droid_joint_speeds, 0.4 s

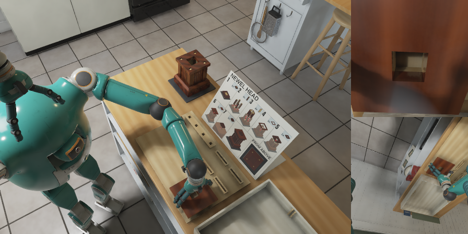R joints 162 53 -61 96 -40 115 -173, 209 -54 566, 26 0 -96, 0 100 0, 126, tips 0 -75 146, 12 74 147, -12 74 147. L joints 85 37 -59 60 -106 90 100, 611 160 40, 0 0 -100, 48 88 0, 126, tips 0 87 138, 12 -84 141, -12 -84 140. Torso joints 451. Base. Camera 776 -268 1194, -30 52 -80, 87 50 0

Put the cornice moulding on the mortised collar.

[0.00, 0.00, 0.00, 0.00, 0.00, 0.00, 0.00, 0.00, 0.000, 0.000, 0.000, 0.000, 0.000, 0.000, 0.000, 0.000, 0.000, -0.01, 0.00, 0.00, 0.00, 0.00, -0.01, 0.00, 0.00, 0.000, -0.036, 0.015, 0.000, 0.027, 0.010, 0.000, 0.027, 0.010, 0.000, 0.000, 0.000, 0.000]
